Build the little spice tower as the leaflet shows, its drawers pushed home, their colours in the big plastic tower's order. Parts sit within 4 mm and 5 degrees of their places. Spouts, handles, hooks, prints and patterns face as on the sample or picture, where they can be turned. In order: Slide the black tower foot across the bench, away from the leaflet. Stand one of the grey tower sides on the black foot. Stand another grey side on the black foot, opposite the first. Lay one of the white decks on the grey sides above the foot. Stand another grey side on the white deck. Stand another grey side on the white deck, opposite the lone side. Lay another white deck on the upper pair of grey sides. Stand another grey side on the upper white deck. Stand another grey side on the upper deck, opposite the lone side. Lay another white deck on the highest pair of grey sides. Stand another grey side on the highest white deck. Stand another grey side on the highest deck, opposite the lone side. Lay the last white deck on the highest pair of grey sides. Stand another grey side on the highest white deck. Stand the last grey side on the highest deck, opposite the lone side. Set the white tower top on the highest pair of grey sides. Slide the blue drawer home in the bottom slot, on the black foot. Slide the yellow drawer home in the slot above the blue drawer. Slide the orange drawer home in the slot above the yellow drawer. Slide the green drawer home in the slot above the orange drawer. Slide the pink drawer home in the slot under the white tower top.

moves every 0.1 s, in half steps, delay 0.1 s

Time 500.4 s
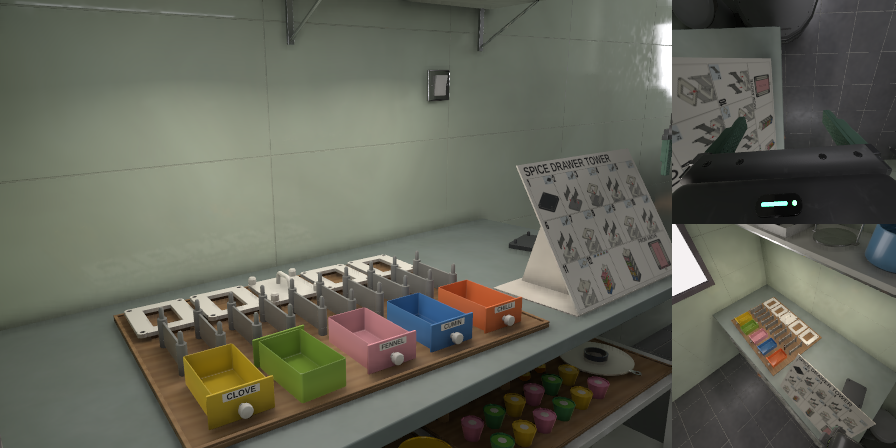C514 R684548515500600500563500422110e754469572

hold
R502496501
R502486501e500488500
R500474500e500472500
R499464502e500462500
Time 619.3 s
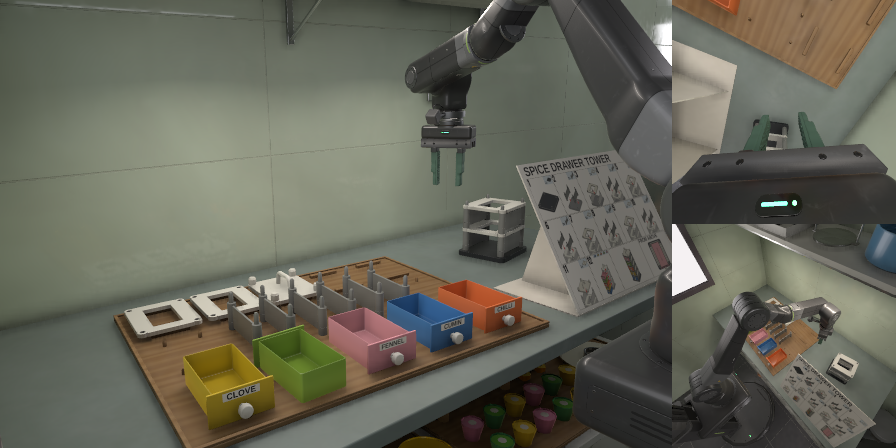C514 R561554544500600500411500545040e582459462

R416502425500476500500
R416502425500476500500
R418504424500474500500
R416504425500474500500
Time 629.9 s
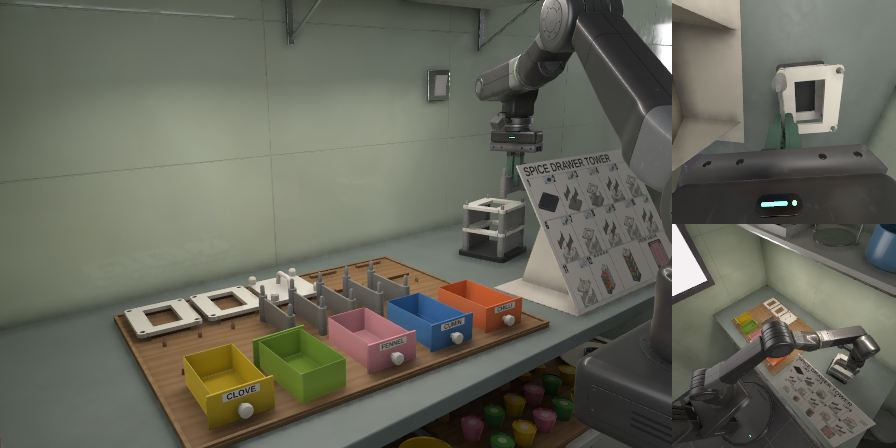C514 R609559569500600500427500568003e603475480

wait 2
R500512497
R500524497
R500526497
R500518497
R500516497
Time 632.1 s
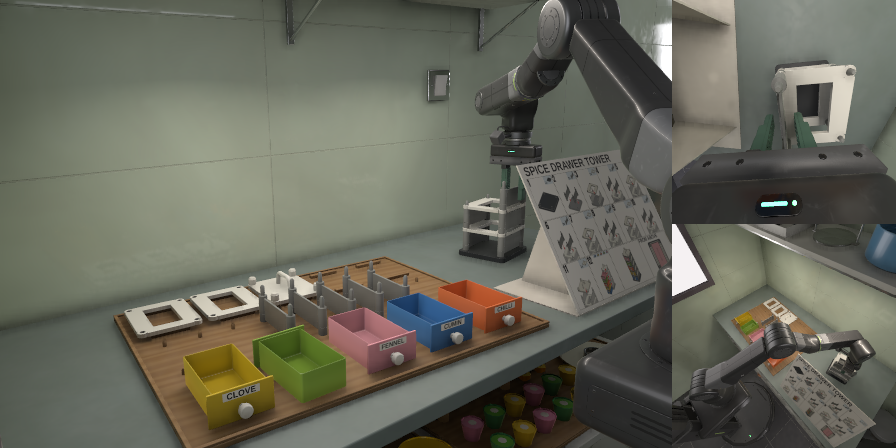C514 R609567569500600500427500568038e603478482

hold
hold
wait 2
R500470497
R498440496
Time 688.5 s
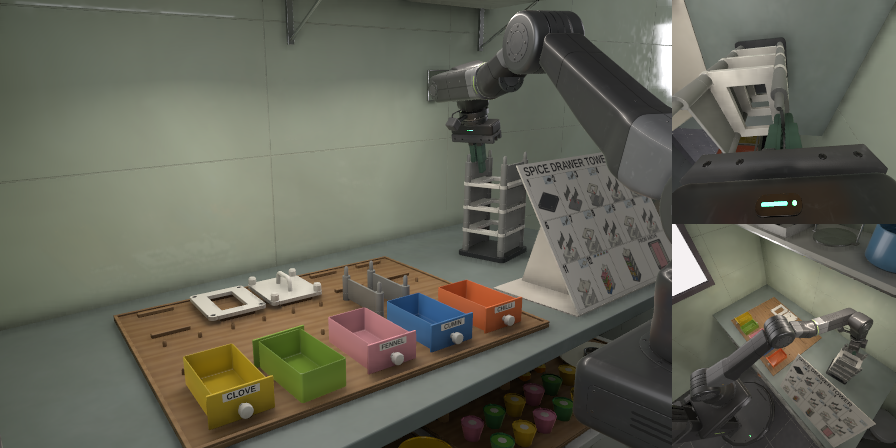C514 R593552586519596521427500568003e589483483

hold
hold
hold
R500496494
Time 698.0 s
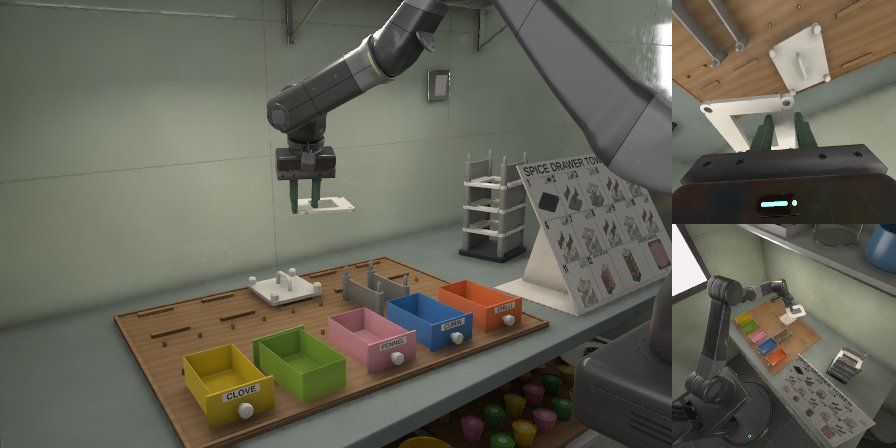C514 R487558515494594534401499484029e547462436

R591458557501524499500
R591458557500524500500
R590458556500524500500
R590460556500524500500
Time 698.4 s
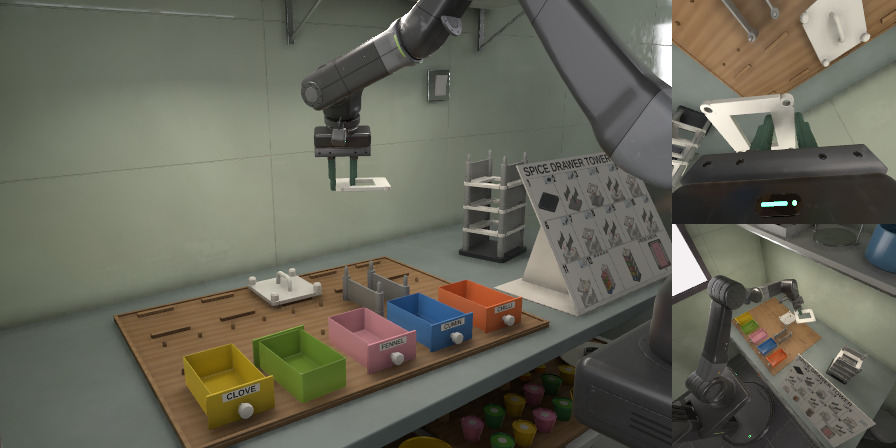C514 R507549528500594534400499503029e557457441

R590460556501524499500
R591460557501524499500
R591458557500524500500
R590460556500524500500
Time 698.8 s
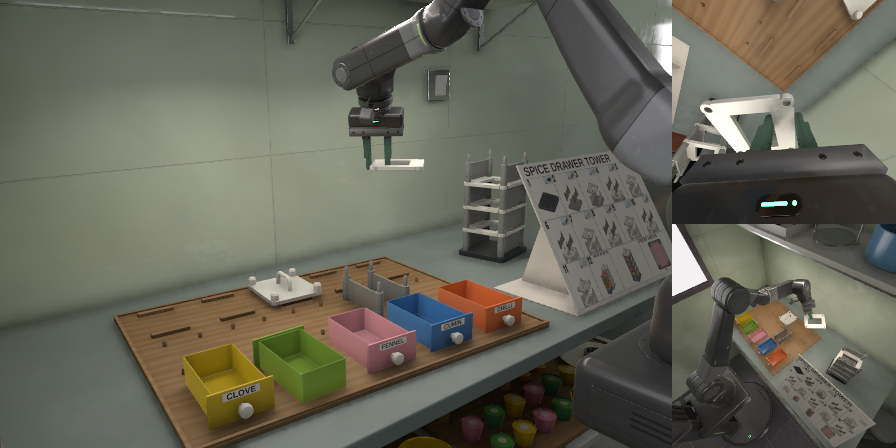C514 R527541541507594533402499521029e565455446

R590462556501524499500
R590462556501524499500
R591464557500524500500
R591466557500522500500
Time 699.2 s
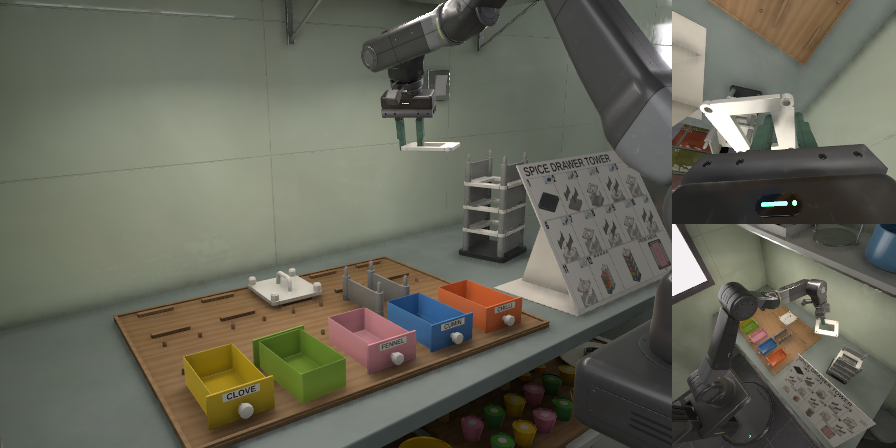C514 R547533554513594531408499539029e573455452

R591470557501522499500
R591474557501520499500
R591478557501520499500
R594486557501520499500
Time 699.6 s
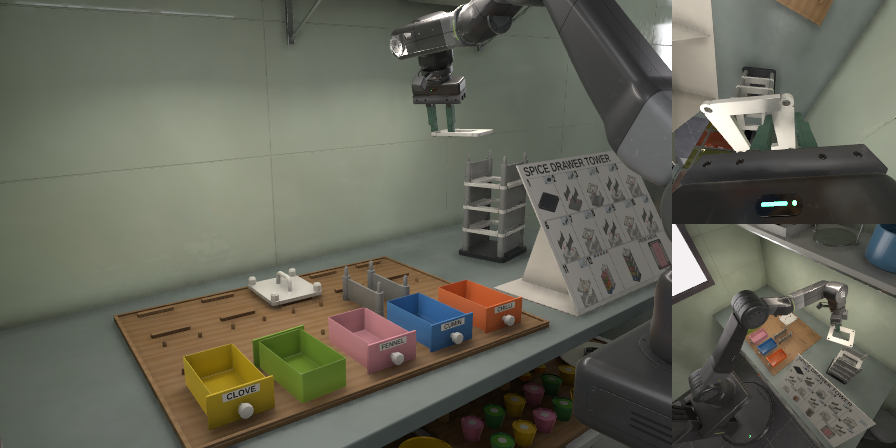C514 R567527568518594529415500553029e580459461

R593496556500518500500
R587514553500516500500
R575530548501514499500
R549538529501510499500
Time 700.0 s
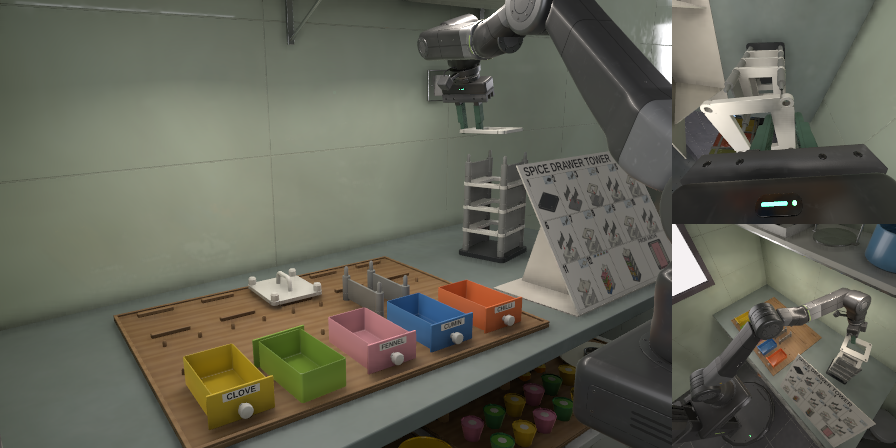C514 R587528580521594526424500564029e586469472

R525536512501508499500
R507520501
hold
hold
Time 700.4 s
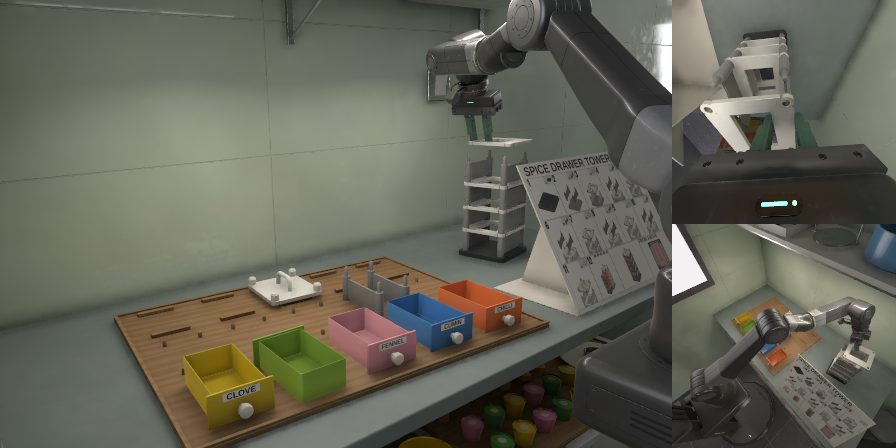C514 R592535584523594525427500568029e589474477

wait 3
R497498494
hold
R497496494
hold
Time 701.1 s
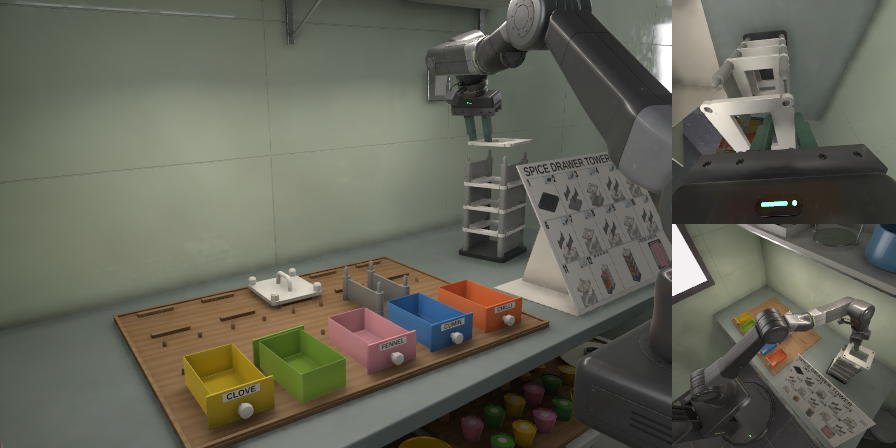C514 R592535583523594525427500568029e588474477

hold
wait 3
R494508489
R488520483500502500500
R489524485
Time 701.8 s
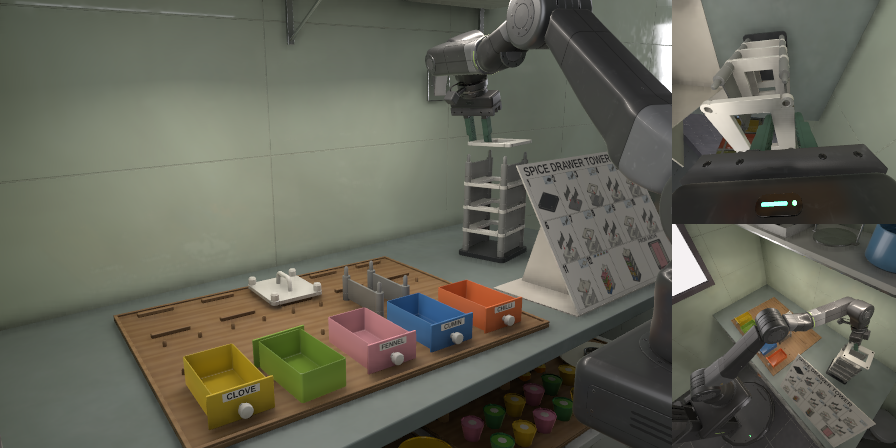C514 R592536583523594525427500568029e588473476

R494522492
R498520496
R500518497
R500518497
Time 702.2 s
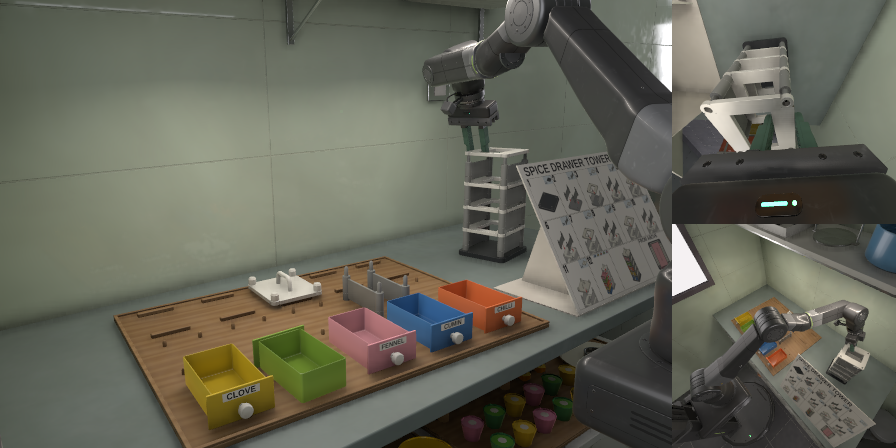C514 R590541581524594525427500569029e587473476

R500524497
R500524497501500499500
R500524497
hold
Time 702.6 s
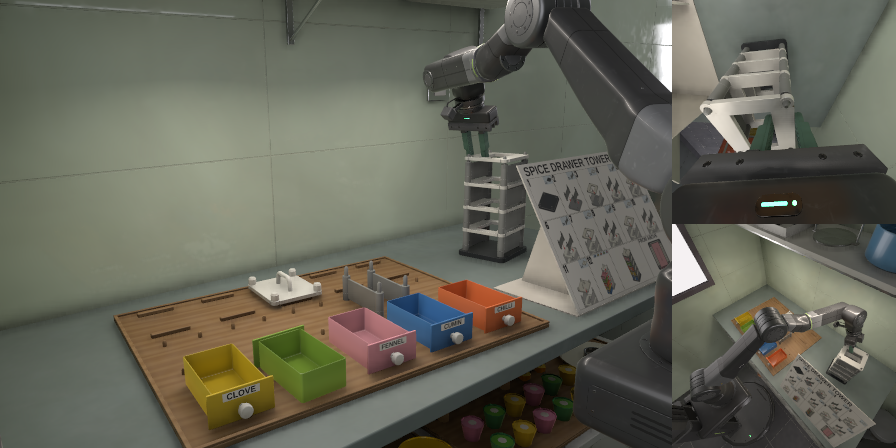C514 R590544581523594525427499569029e587473476

R500512497
R500506497
R500502497
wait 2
R500500497500500500511
hold
R500498497
R500496497
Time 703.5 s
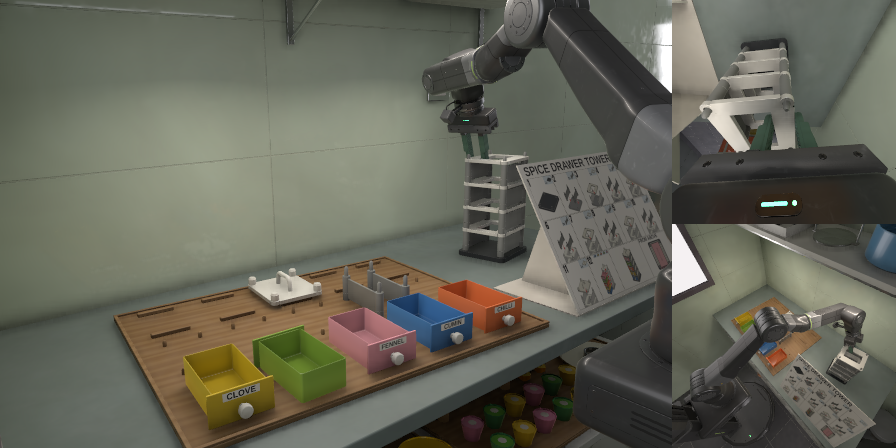C514 R590545581524594526427500569029e587473476

hold
hold
hold
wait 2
R500470497
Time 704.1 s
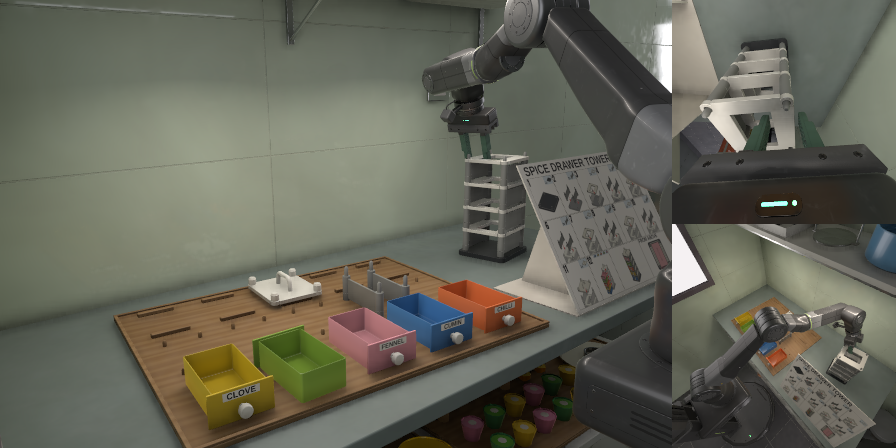C514 R590545581524594526427500569040e587473476

R498440493
R481426474501496501500
R460430449500492500500
R441454429499484501500
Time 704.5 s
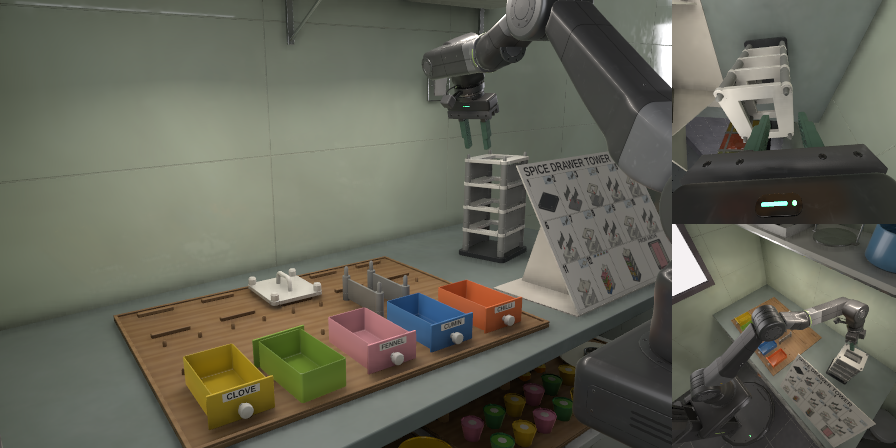C514 R588535579523594526426499568040e587469473

R430486419497478503500
R429512415494474503500
R430526416494470503500
R432532418494468503500
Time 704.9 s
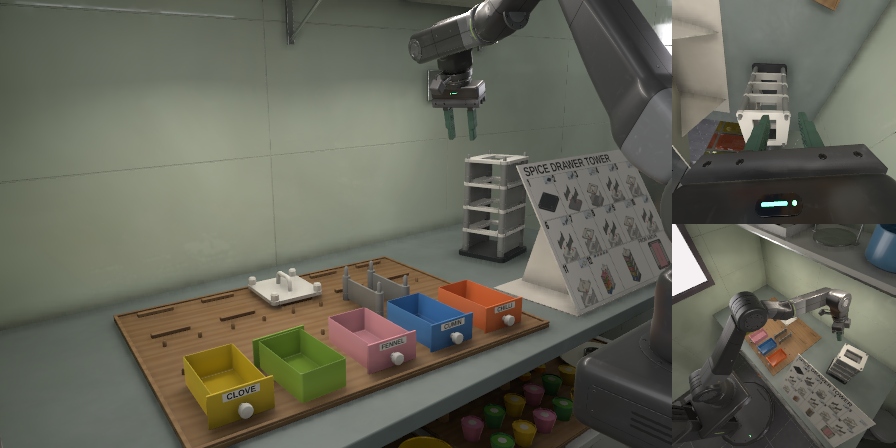C514 R574530563518594528417500555040e584456459

R432534418494468503500
R432536418494466503500
R432538418493464502500
R433538419493464502500
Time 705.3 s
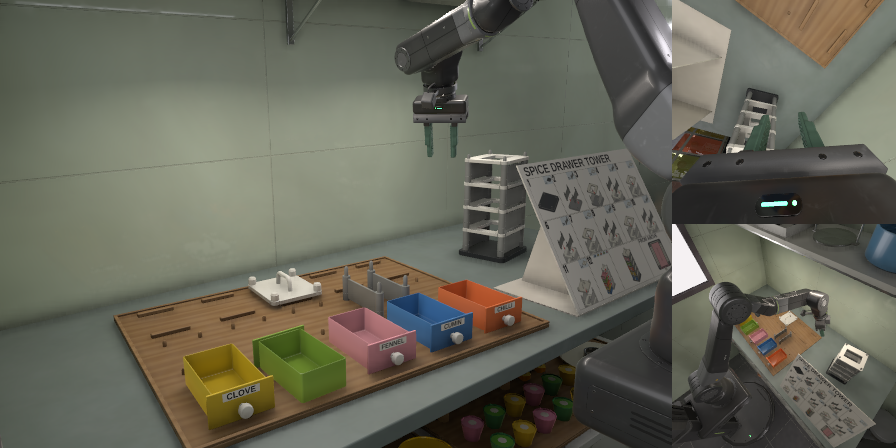C514 R559538545509596527405500533040e581448447

R433538419493464502500
R434540418493464502500
R434540418494464500500
R435542420494464500500
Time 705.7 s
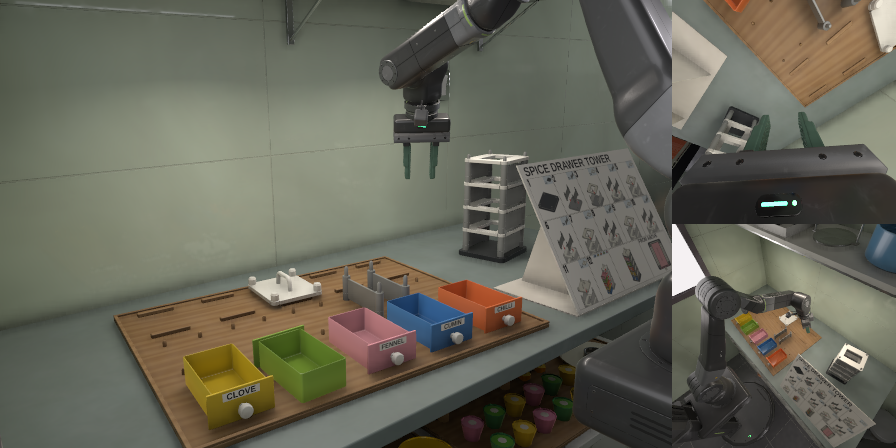C514 R544547527501597524400500505040e577445440

R435542420493464502500
R437544420493466499500
R437546420493468499500
R438552423494468500500
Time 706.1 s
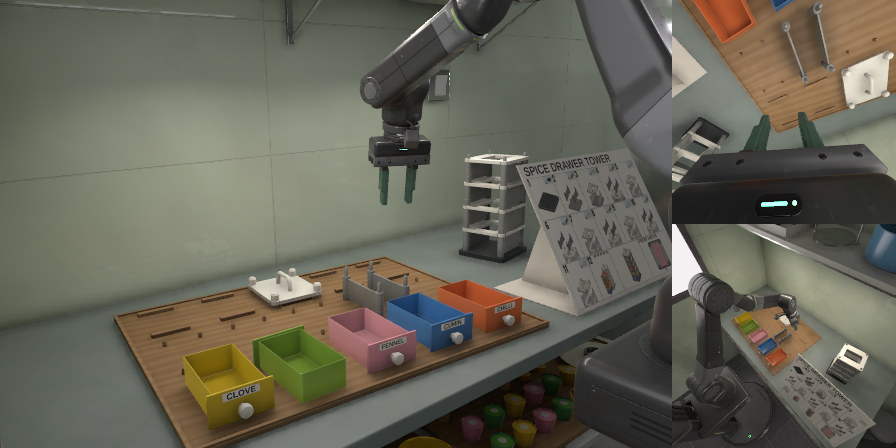C514 R529557509496598519403500478040e571445434

R443556426496470499500
R451560433496474499500
R457564444496476499500
R473558464496482499500
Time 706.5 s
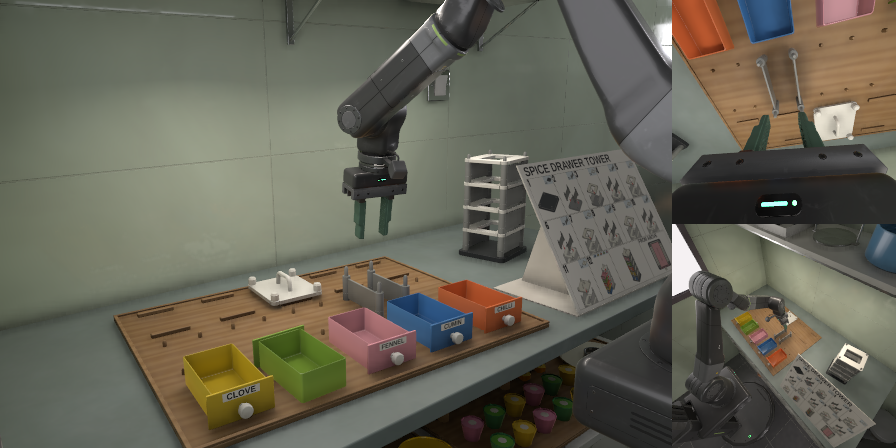C514 R516570493493599514410500456040e562449431

R487544482497490500500
R498522493
hold
hold
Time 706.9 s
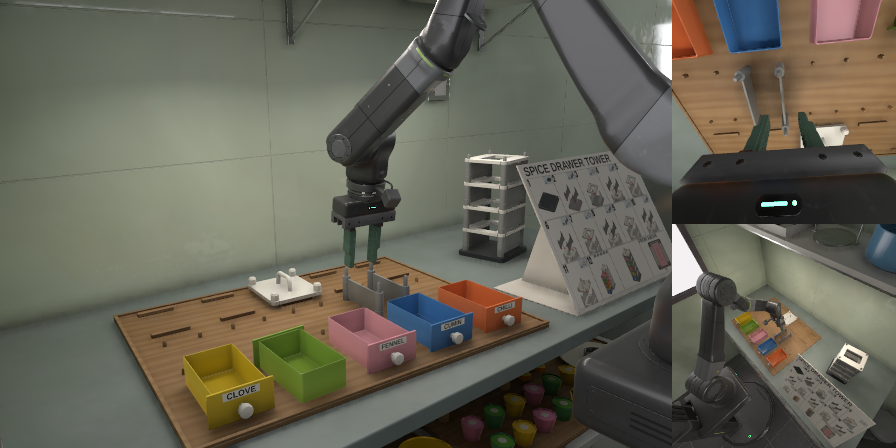C514 R512580488493599512414500448040e555454433

hold
R500498500
hold
hold
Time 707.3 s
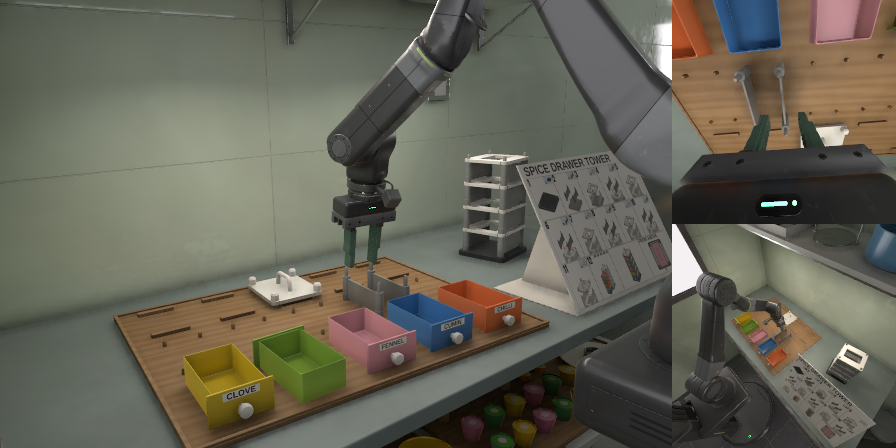C514 R512580488493599512414500448040e555453433

hold
hold
R503498500500498500500
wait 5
R503500500
R504500501
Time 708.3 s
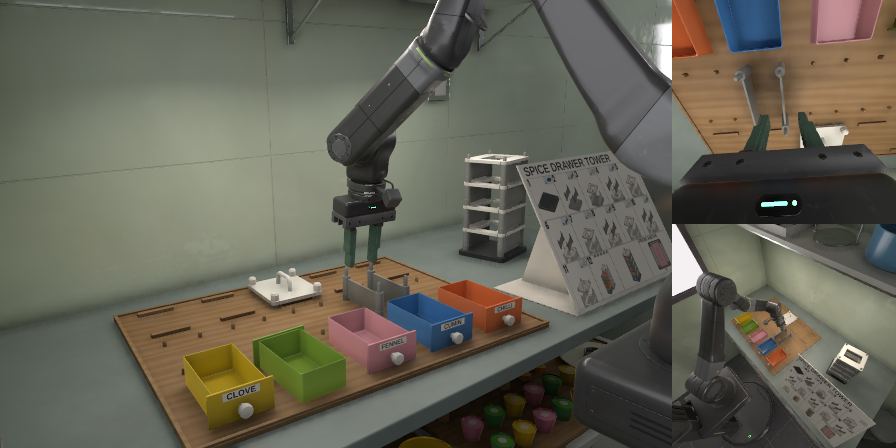C514 R512580488493599512415500448040e556453433

hold
hold
hold
R503522500
R504546501
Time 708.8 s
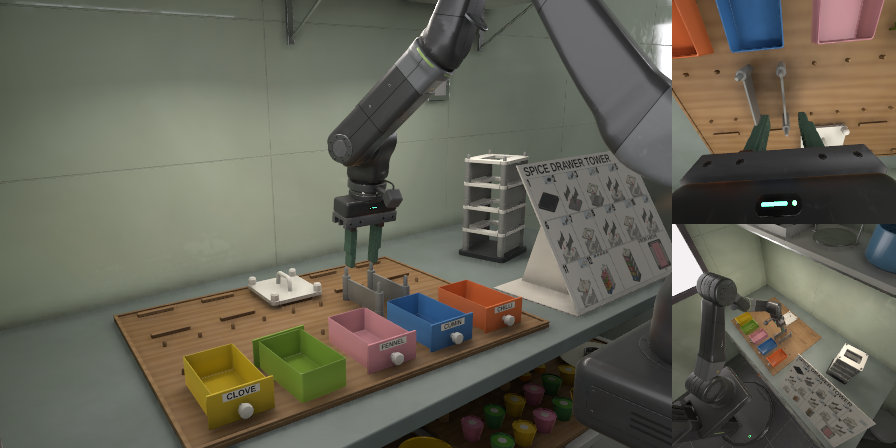C514 R512580489493599512415500448040e556454433

R503558500
R503558500
R503550497
R503540497
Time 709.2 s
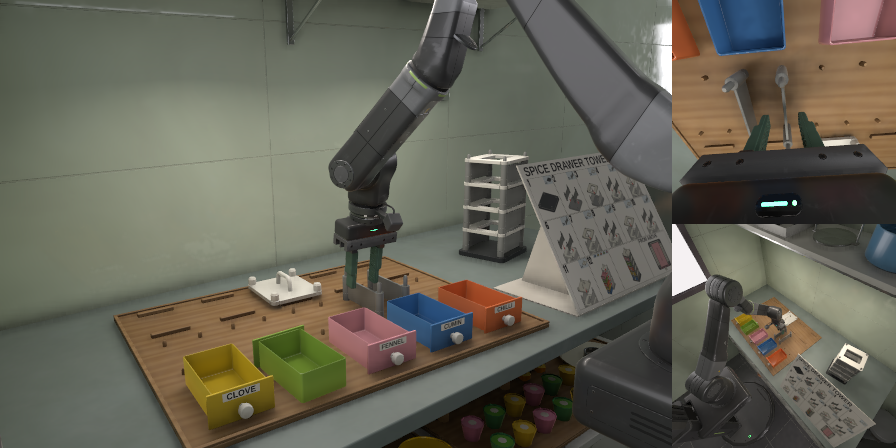C514 R512592489493599512415500448040e550460437

R501522499
hold
hold
hold
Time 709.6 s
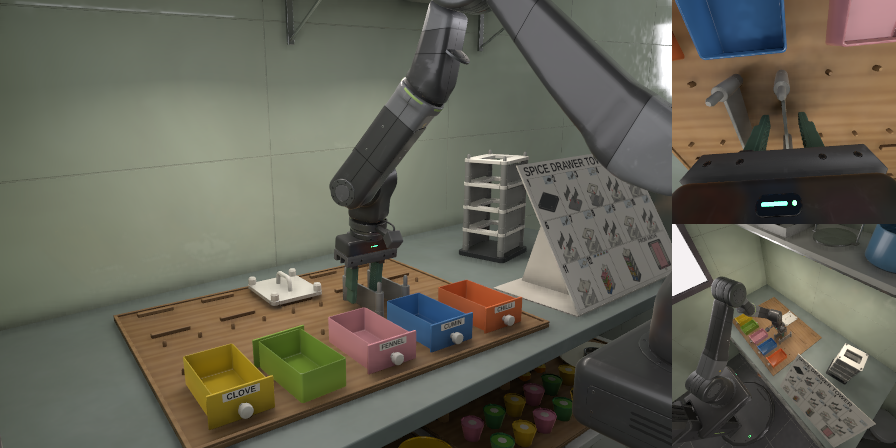C514 R512598489493599512415500448040e548463439

hold
hold
R503498500500500500460
hold
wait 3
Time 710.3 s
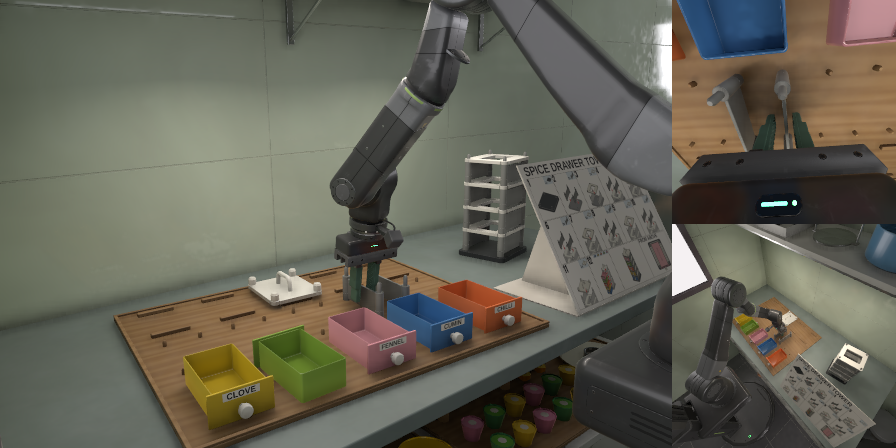C514 R512597489493599512415500448013e548463439

hold
hold
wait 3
R503470500
R507440504500502500500
